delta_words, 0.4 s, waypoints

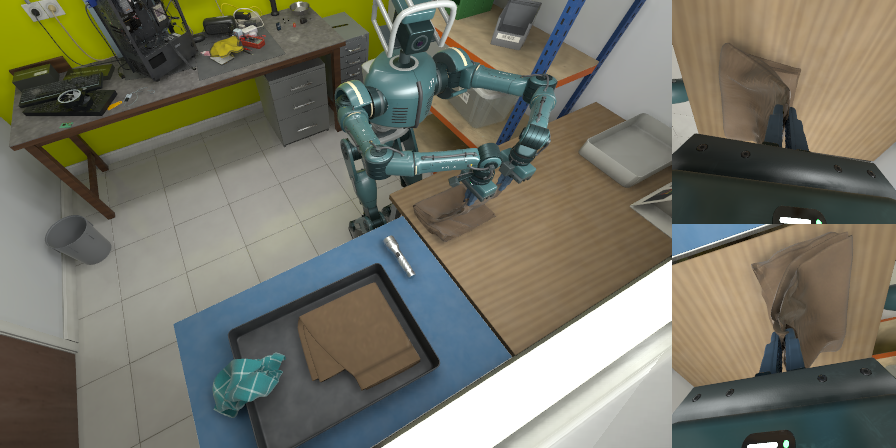R 408 856 635, 6 100 3, -44 0 90, 7. L 527 854 693, -7 100 -4, 44 0 -90, 6. Base. Camera 1021, -4 84 54, 100 4 0

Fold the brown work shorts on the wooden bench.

R right 15 down 42 near 30 tipaway 0 close 3 L right 15 down 41 near 30 tipaway 0 close 1 B500499500
